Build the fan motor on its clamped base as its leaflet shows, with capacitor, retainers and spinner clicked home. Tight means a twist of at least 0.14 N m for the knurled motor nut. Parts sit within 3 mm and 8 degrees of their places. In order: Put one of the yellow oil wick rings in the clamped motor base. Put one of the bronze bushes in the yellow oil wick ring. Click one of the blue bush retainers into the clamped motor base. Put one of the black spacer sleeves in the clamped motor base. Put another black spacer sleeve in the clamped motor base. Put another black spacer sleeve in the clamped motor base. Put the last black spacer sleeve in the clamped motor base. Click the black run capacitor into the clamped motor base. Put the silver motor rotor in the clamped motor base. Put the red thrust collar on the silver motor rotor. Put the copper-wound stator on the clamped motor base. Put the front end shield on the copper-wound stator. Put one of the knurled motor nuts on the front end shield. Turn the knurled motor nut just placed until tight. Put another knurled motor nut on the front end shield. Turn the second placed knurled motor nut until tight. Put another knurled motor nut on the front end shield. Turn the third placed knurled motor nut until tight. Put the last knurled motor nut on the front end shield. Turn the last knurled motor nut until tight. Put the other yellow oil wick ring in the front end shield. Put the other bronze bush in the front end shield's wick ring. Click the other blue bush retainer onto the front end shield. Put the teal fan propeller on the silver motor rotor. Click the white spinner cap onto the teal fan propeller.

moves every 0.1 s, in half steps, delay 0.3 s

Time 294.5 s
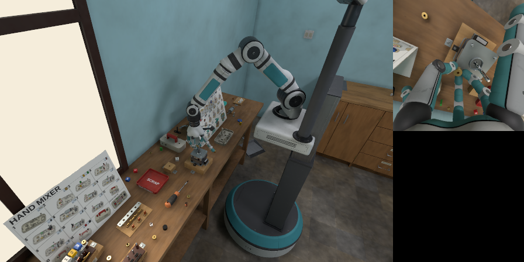C536 R505706493510599490413504452015t500484648i612464630m509512647r491514648l388463630e565566503

R506498502500602500500i493502506r507490493
R504498499499594502500i494502505l506502505
R504496499499576502500t500505497i501500500m496496497r503495497l500500501
R504496501500548500500t500499500i505498496m500501500r500500501l497499497
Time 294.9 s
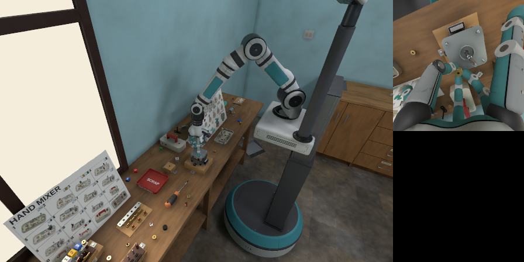C536 R505706493499599486406504534014t500486647i608465633m509511647r491513648l390464632e568563504

R504498501500522500500
R504498499500508500500m500501500r499501500
Rt500499499l496499497
R502498501m500501499r499501499
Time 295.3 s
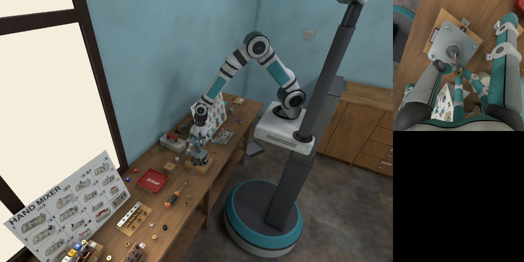C536 R505706493492599489439504579015t500485647i604466637m510511647r491513648l393465634e570561503

Rt500495500m502504499r497504499
Rt500494500i503499498m503507499r496504499l496499496
Ri504499497m502505500l496499497
Rt500498500i504499496r498501500
